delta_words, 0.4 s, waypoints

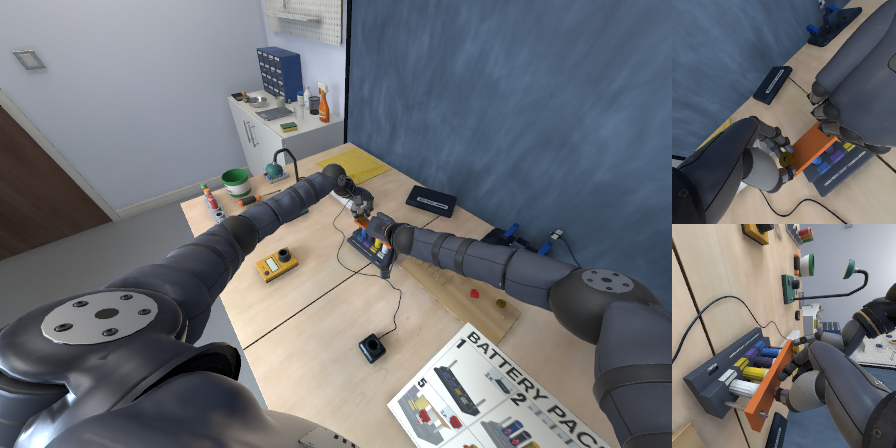R 157 571 514, 39 74 55, -82 0 58, 2, tips 14 34 125, 16 60 126, 6 44 74, -10 40 66, -21 39 59. L 90 570 598, 0 100 0, -85 0 -52, 16, tips 14 -31 124, 25 -61 126, 5 -62 125, -10 -43 56, -22 -42 51. Base. Head 29 46. Camera 687, 0 71 70, 100 0 0

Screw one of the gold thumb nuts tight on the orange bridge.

R right 2 down 8 tipnear 1 tipleft 1 open 3t504498501i500501501m500500500r500500500l500500500 L right 1 down 2 away 1 tipaway 0 open 13t501507500i500492500m500493500r500500502l500501503 B500500500
